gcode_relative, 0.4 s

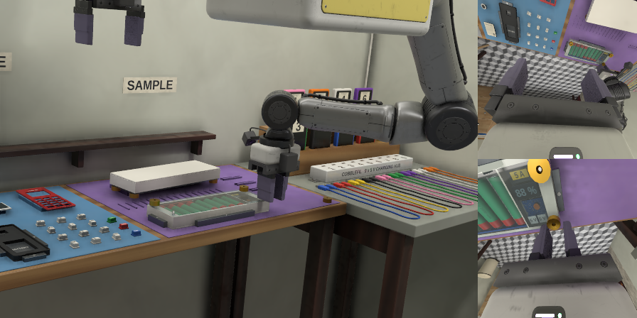R 259 -249 42, 0 0 -100, -8 -100 0, 22. L 418 52 332, 0 0 -100, 0 -100 0, 94. Base. Camera -563 778 405, 65 -73 -22, -73 -68 9

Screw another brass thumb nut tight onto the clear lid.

T1 G91 G1 X35.6 Y6.5 Z0.5 A0.0 B0.0 C0.0 S21.8
M100 (base) 0.1 0.3 0.0
